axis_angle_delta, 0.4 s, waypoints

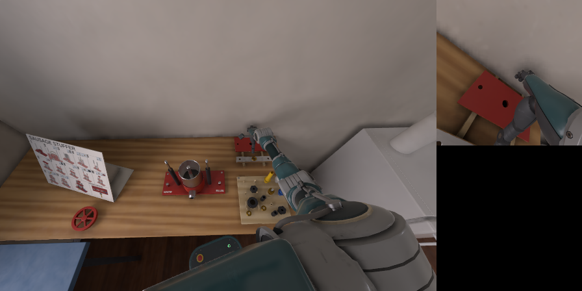R 584 -402 46, -2 0 -100, 95 -30 -2, 96, tips 15 -36 107, 21 129 107, 4 129 108, -13 127 106, -30 122 87. Base. Camera 121 -29 839, 53 -18 -83, -33 -94 0

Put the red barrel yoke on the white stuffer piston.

position: -0.4 -0.6 -3.4; rotation: 0.74 -0.09 -0.66 0.8; thumb: 0.0 0.7 0.5; index: 0.0 -0.5 0.4; middle: 0.0 -0.2 0.2; ring: 0.0 0.1 0.1; little: 0.0 0.1 -0.1
base: 0.0 0.0 0.0
